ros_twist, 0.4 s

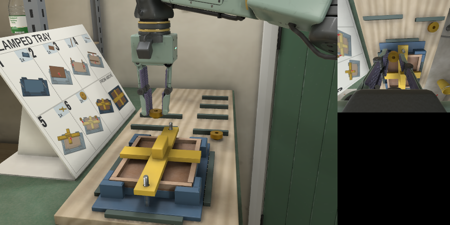R 742 -178 117, 1 0 -100, -91 41 -1, 27. Base. Camera 839 457 326, -18 -93 -33, -98 20 -2

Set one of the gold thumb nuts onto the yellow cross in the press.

twist: {linear: {x: -0.063, y: 0.019, z: -0.004}, angular: {x: 0.00, y: 0.00, z: 1.20}}
gripper: {position: 0.000}
cmd_vel: {linear: {x: 0.000, y: 0.000}, angular: {z: 0.000}}
